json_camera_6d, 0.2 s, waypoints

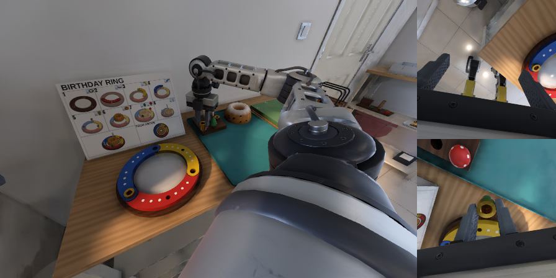R -23 -69 576, 0 76 65, 91 26 -31, 28. L -399 99 199, 0 77 64, 58 -52 62, 110. Base. Head -54 40. Camera 438, 0 -77 -64
{"right": {"position": [-0.023, -0.069, 0.576], "rotation": [0.409, -0.597, 0.691, 0.913, 0.263, -0.312], "gripper": 0.028}, "left": {"position": [-0.399, 0.099, 0.199], "rotation": [-0.813, -0.374, 0.446, 0.582, -0.523, 0.623], "gripper": 0.110}, "base": [0.000, 0.000, 0.000], "head": [-0.949, 0.699]}

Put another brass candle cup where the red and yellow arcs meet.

{"right": {"position": [-0.033, -0.029, 0.540], "rotation": [0.409, -0.590, 0.696, 0.913, 0.262, -0.314], "gripper": 0.020}, "left": {"position": [-0.399, 0.099, 0.198], "rotation": [-0.813, -0.374, 0.445, 0.582, -0.523, 0.623], "gripper": 0.110}, "base": [0.000, 0.000, 0.000], "head": [-0.949, 0.699]}
